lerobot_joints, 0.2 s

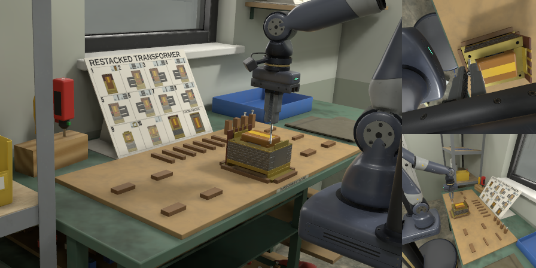R joints -14 -1 114 0 67 104, 313 67 1055, 0 1 -100, 100 0 0, 8. Torso joints 517. Base. Camera -356 1169 1375, 60 -75 -28, -77 -64 6
{"j1.pos": -14.4, "j2.pos": -1.2, "j3.pos": 113.7, "j4.pos": 0.5, "j5.pos": 67.4, "j6.pos": 104.1, "grip.pos": 8, "t1.pos": 516.6, "forward.pos": 0.0, "left.pos": 0.0, "turn_left.pos": 0.0}

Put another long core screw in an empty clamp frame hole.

{"j1.pos": -14.6, "j2.pos": -0.3, "j3.pos": 114.4, "j4.pos": 0.5, "j5.pos": 65.8, "j6.pos": 104.3, "grip.pos": 7, "t1.pos": 516.6, "forward.pos": 0.0, "left.pos": 0.0, "turn_left.pos": 0.0}
